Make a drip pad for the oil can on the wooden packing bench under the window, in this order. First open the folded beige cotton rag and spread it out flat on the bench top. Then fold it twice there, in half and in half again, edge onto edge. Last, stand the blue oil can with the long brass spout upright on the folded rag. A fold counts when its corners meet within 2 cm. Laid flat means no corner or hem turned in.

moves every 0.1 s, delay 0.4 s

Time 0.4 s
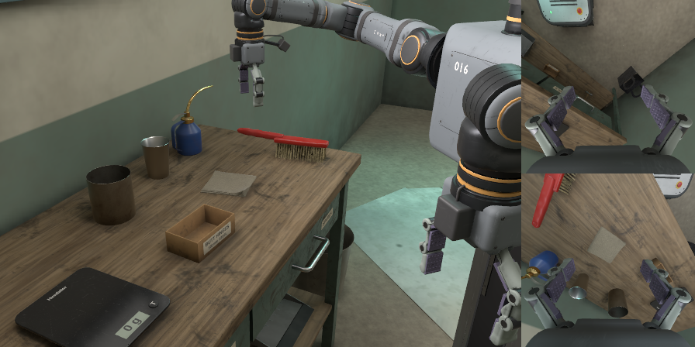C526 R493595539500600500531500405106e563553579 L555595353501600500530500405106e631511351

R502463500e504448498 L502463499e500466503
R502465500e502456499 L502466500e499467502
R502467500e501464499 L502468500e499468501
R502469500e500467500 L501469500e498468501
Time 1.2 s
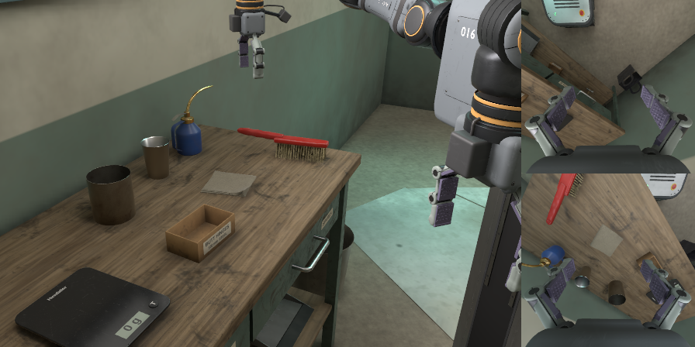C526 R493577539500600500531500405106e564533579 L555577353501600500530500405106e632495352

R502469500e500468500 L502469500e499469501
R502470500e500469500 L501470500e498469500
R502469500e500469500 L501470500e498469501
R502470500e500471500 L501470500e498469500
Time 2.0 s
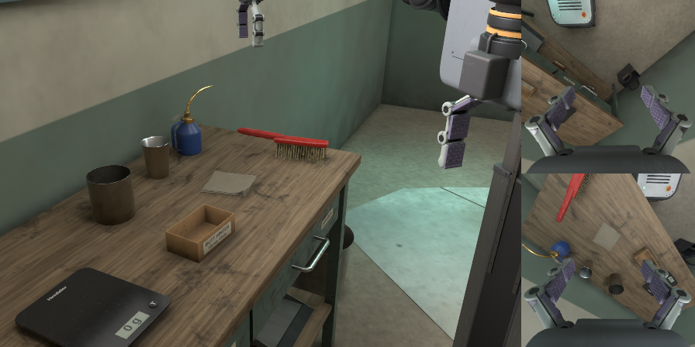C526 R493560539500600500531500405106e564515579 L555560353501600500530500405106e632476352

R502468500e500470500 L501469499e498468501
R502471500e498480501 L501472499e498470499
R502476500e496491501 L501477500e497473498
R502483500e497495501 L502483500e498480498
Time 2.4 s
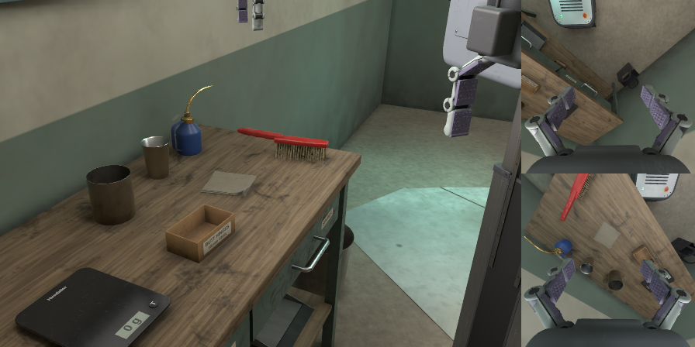C526 R493549539500600500531500405106e564506579 L555550353501600500530500405106e632467352

hold
hold
hold
hold
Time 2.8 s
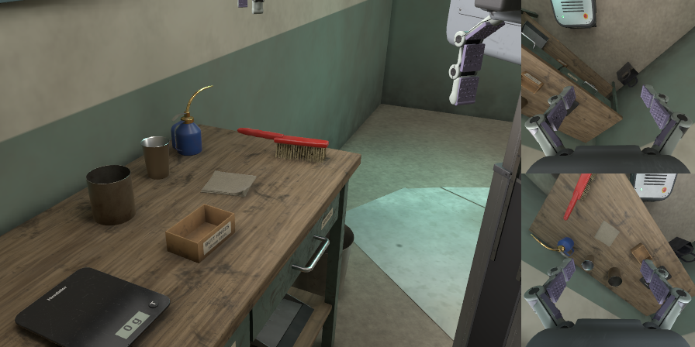C526 R493541539500600500531500405106e563499579 L555542353500600500530500405106e631458351

hold
R500501502500500501500
R494505504499500502500
R484513508497499504500e496519499
R474523512496499506500e494532499
R465535517495499508500e491545495
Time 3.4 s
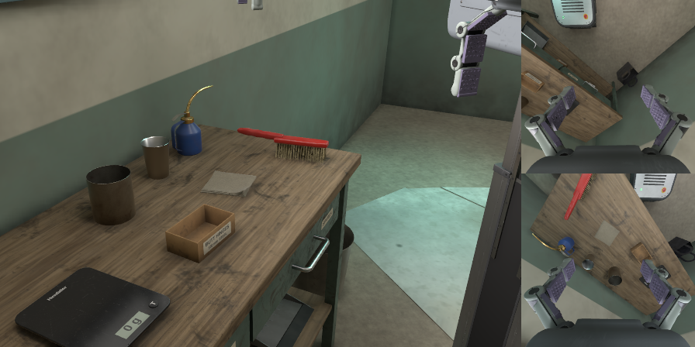C526 R493540539500600500531500405106e563498579 L555540353501600500530500405106e631456351

R460548521495499509500e490555490
R457562523496499509500e489563486
R459577523498499507500
R464591520500498506500
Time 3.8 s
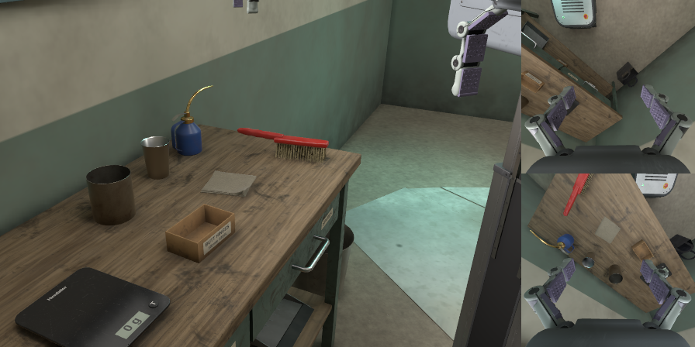C526 R489543541497600498531499405106e562502579 L555540353501600500530500405106e631456351

R473603514502497503500
R483611506503496501500
R494613496505494498500
R504611486505493496500
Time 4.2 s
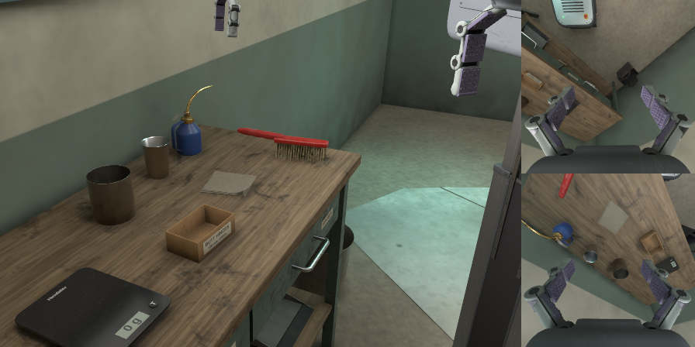C526 R476559548489599492532496405106e559520576 L555540353501600500530500405106e631456351

R512604477506491494500
R518593471506490493500
R521579469505489493500
R520562471504490494500
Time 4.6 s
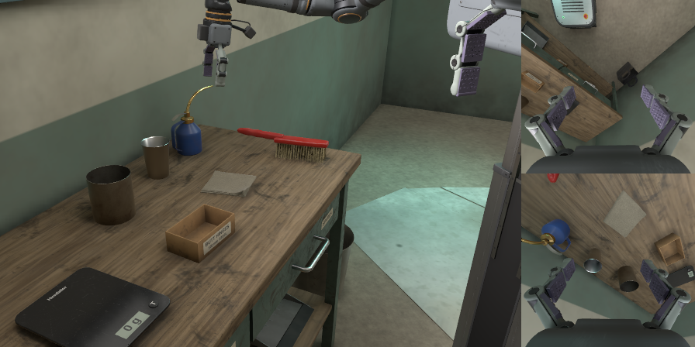C526 R469591551488599493536497407106e556542564 L554540353501600500530500405106e631456351

R517544477503492496500
R512527485
R507513492501497499500
hold
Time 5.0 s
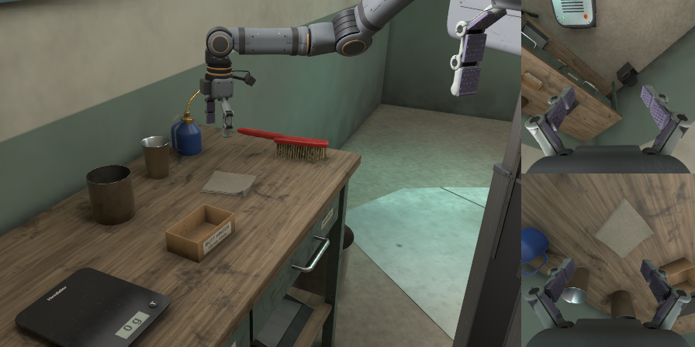C526 R472621544496600497545499410106e556558549 L555540353501600500530500405106e632456351

hold
hold
hold
R501499500
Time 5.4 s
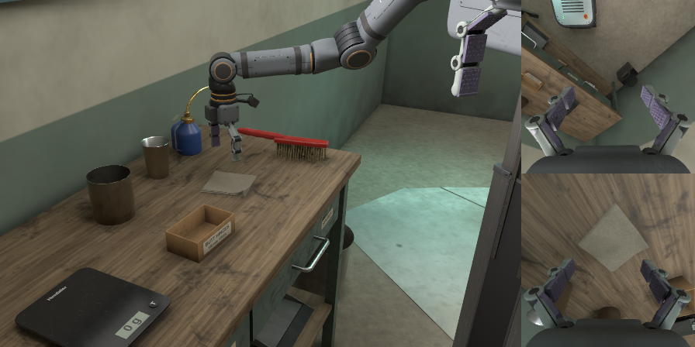C526 R476632538500600500551500414106e557563543 L555540353501600500530500405106e632456351

hold
R502498500
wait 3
R501502500500500500491
R501506500501500500465
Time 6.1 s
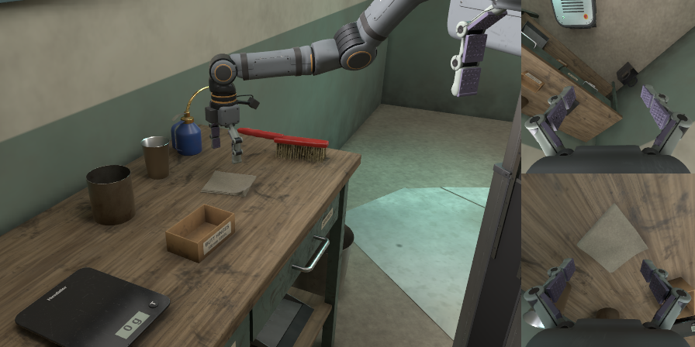C526 R476633538500600500551500414106e557563542 L555540353501600500530500405106e631456351

R501514500
R501521500501500500460
R501527500500500500460
R502528500500500500460
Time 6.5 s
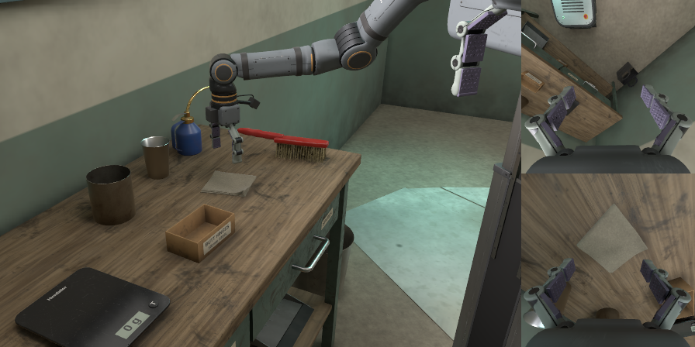C526 R477633538500600500551500414105e557563542 L555540353501600500530500405106e631456351

R502524500500500500470
R502518501
hold
hold
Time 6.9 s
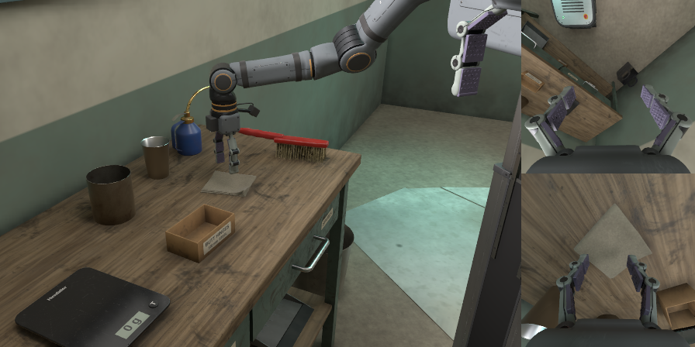C526 R477638538500600500551500414066e556564540 L555540353501600500530500405106e631456351

R501501500
hold
hold
hold
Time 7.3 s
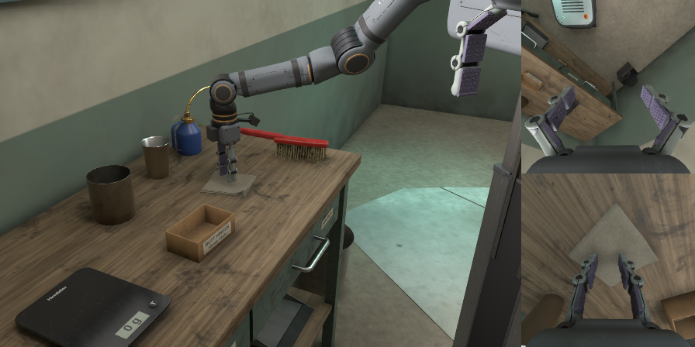C526 R477645538501600500551500414036e555564537 L555540353501600500530500405106e632456351

hold
R500501500500500501500
R500503500
R500505500
R500505500
R501505500
R501505500
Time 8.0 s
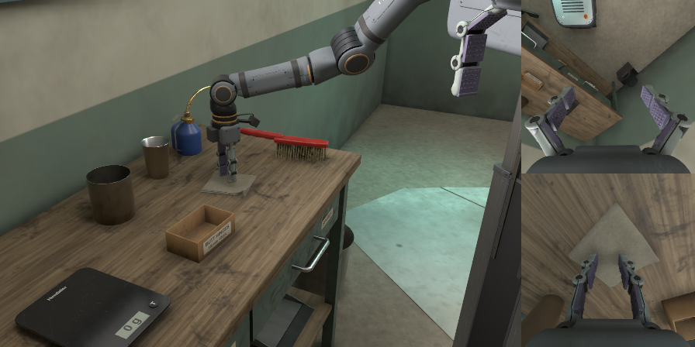C526 R477645538500600500551500414036e555564536 L555540353501600500530500405106e631456351

R501505500
R501506500
R501506500
R501499500
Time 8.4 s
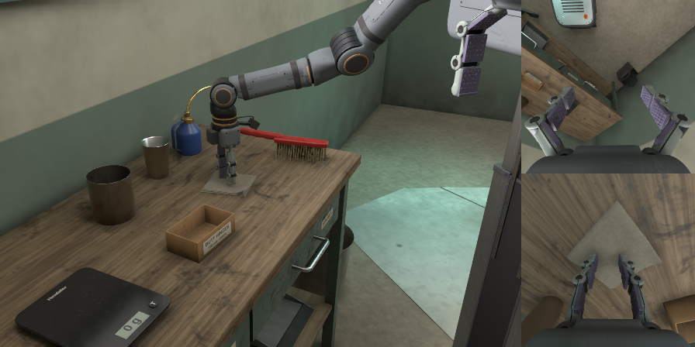C526 R477647538500600500551500414036e554564536 L555540353501600500530500405106e631456351

hold
hold
hold
hold
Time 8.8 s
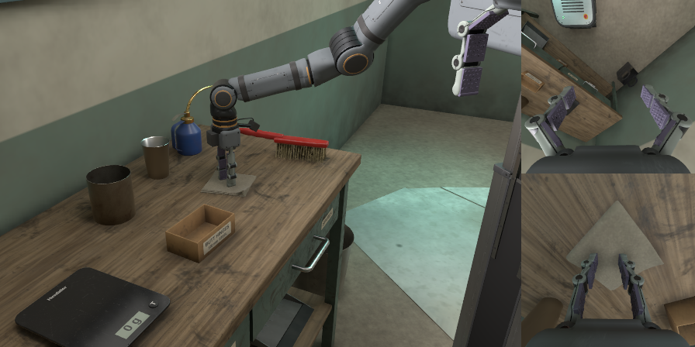C526 R476648538500600500551500414036e553564535 L555540353501600500530500405106e631456351

hold
R502499499
R503500495500501500500
R505500487
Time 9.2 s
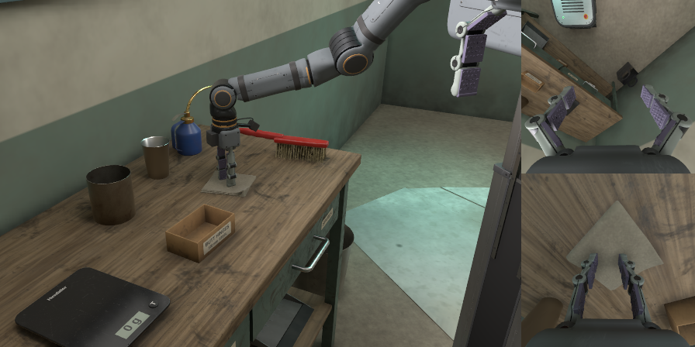C526 R476648538500600500551500414036e553564535 L554540353501600500530500405106e631456351

R507500477499503500500
R510500468
R511500462499504500500
R511500462
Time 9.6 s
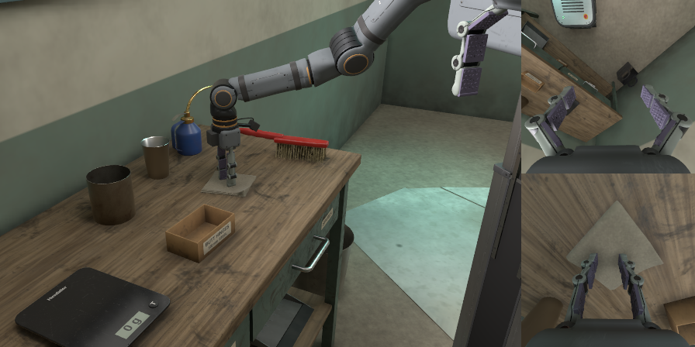C526 R477648538500600500551501414036e554564535 L555540353501600500530500405106e631456351

R509500468500503500500
R507500477
hold
R503501494
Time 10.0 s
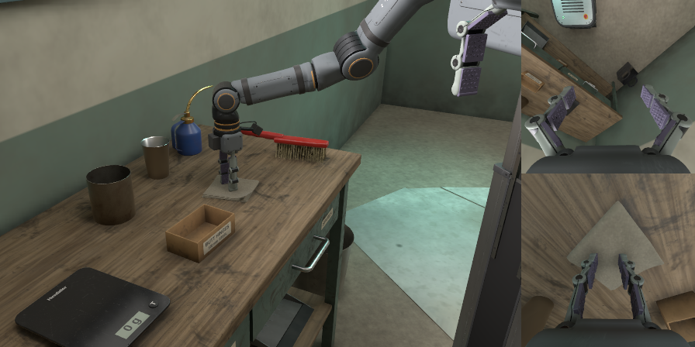C526 R479648530500600500549500413036e557567533 L555540353501600500530500405106e631456351

hold
hold
R502496498
R504491496
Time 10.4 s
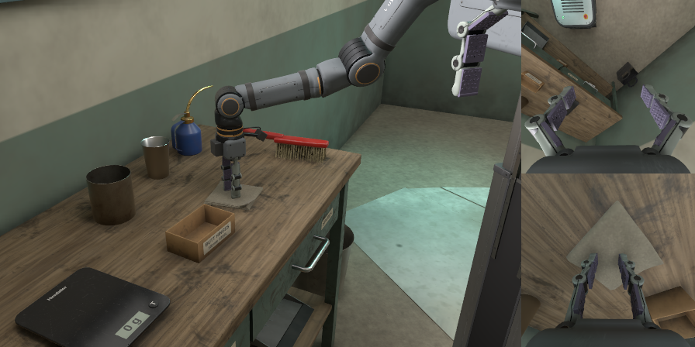C526 R481648522500600500547500412036e559569529 L555540353501600500530500405106e631456351

R509484487
R514479477
R522480463
R528484455
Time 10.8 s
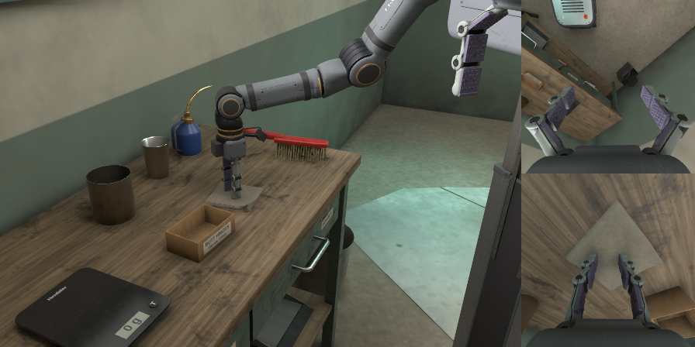C526 R481648521500600500546500411036e559570529 L555540353501600500530500405106e631456351

R527490456
R521494464
R513498478
R507499489
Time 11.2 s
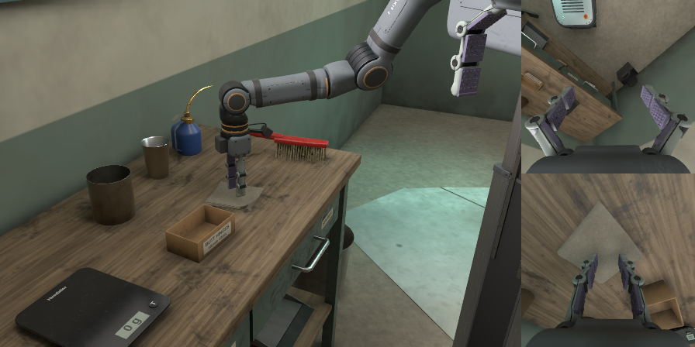C526 R485643514499600500547500411036e563572529 L555540353501600500530500405106e631456351

hold
hold
hold
hold
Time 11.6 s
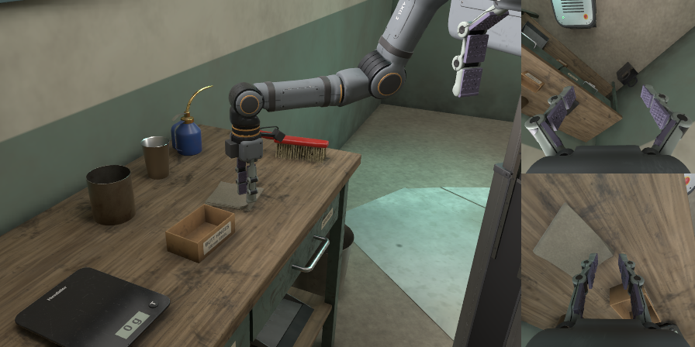C526 R491641503499600500546501411036e569575523 L555540353501600500530500405106e631456351

R500503501
R500507502
R499513503499501500500
R499516503
R499515503
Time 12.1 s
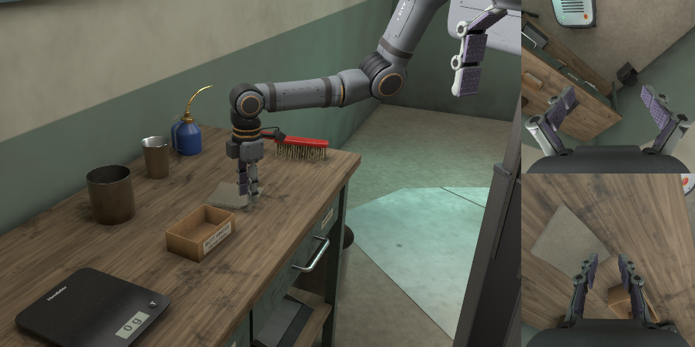C526 R491641502500600500546500411036e570575523 L555540353501600500530500405106e631456351

R500511502500500500500
R500506501
R501503501500500500464
hold
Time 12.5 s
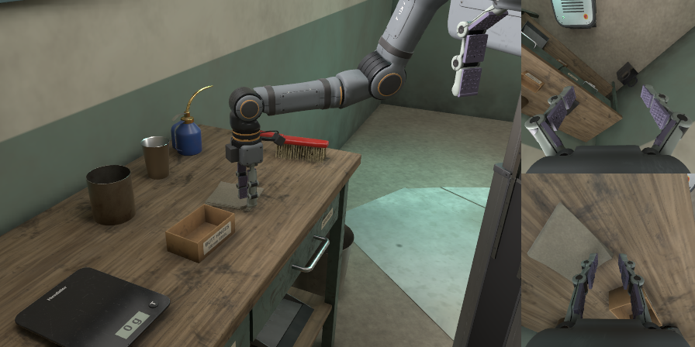C526 R491644503500600500546500411036e569575522 L555540353501600500530500405106e631456351

R502500501
hold
hold
hold
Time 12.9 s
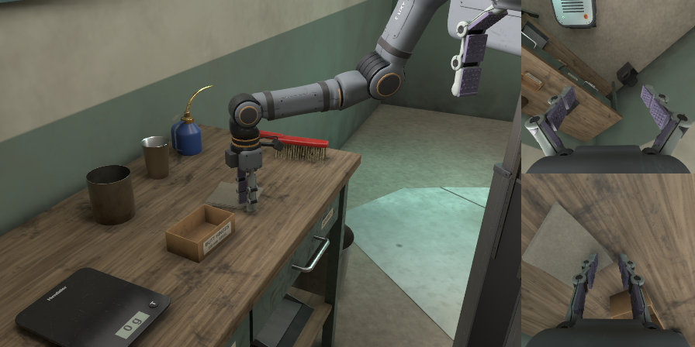C526 R491647503500600499546499411036e569575522 L555540353501600500530500405106e631456351

hold
hold
hold
hold
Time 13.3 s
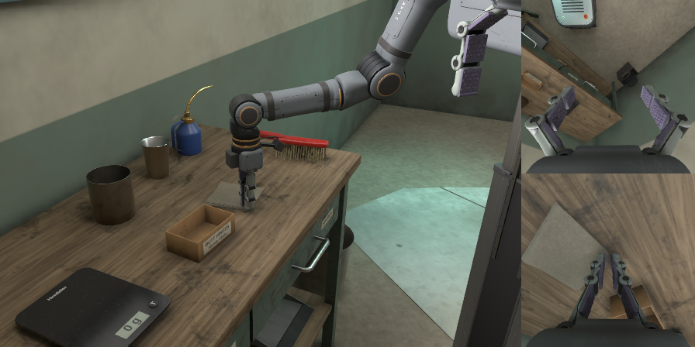C526 R491647503500600499546499411004e569575522 L555540353501600500530500405106e631456351

R497495503500504500500
R492490507501510500500
R484481514501518500500
R478474522501525500500
R476469531501530500500
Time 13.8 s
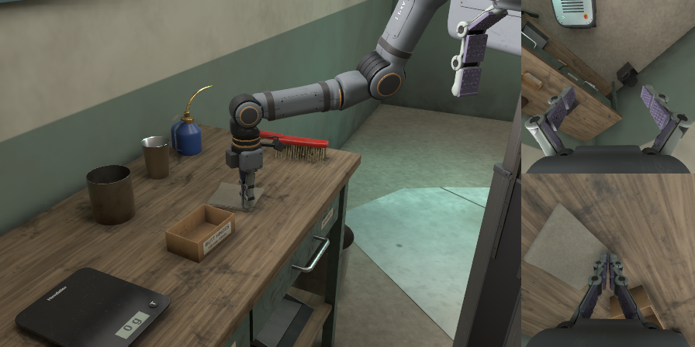C526 R491647503500600499546499411002e569575522 L555540353501600500530500405106e631456351

R477467539500532500500
R483469547500533500500
R489472552500533501500
R497478556500533500500
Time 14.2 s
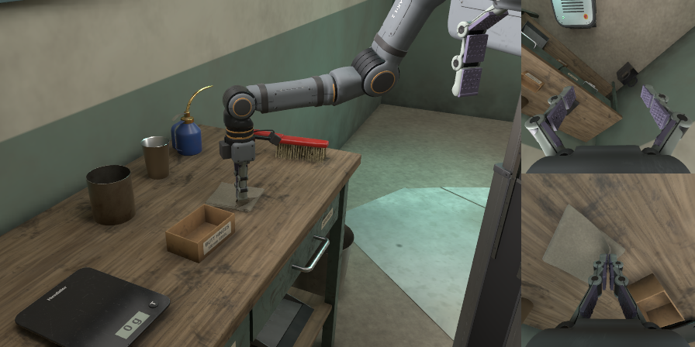C526 R486642507500600500529500404002e566574524 L555540353501600500530500405106e631456351

R504484558500533500500
R511492559500533500500
R518499557500533500500
R525506554500533500500
